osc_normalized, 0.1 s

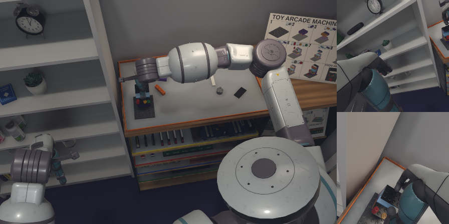R 811 52 120, -7 5 -100, 93 -35 -8, 29, tips 25 24 134, 24 92 136, 9 55 92. L 562 472 274, 0 0 -100, -100 0 0, 119, tips 21 14 152, 30 -130 154, 6 -130 154. Camera 28 340 1183, 49 -26 -83, -47 -88 0

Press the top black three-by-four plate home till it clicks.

[0.000, 0.002, -0.012, -0.001, 0.005, 0.001, 0.52, 0.000, 0.000, 0.000, 0.000, 0.000, 0.000, 0.000, 0.000, 0.000, 0.000, 0.000, 0.000, 0.000, 0.000, 0.000, -1.00, 0.000, 0.000, 0.000, 0.000, 0.000, 0.000, 0.000, 0.000, 0.000]
